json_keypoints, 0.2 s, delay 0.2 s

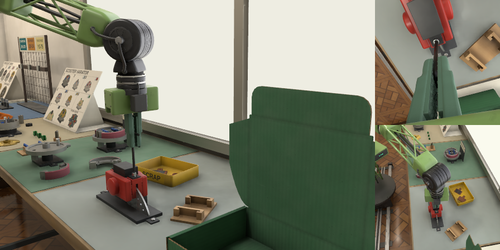R 1035 -97 157, -1 2 -100, 75 66 0, 4. Base. Camera 1285 -922 395, -15 97 -21, 99 15 -2
{"arm": {"points": [1036.5, -99.1, 276.5, 1026.1, -105.0, 156.5, 1044.4, -89.0, 156.6]}, "base": [0.0, 0.0, 0.000]}

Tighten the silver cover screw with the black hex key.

{"arm": {"points": [1039.1, -94.4, 276.9, 1034.9, -103.2, 156.8, 1038.8, -83.6, 156.9]}, "base": [0.0, -0.1, 0.000]}
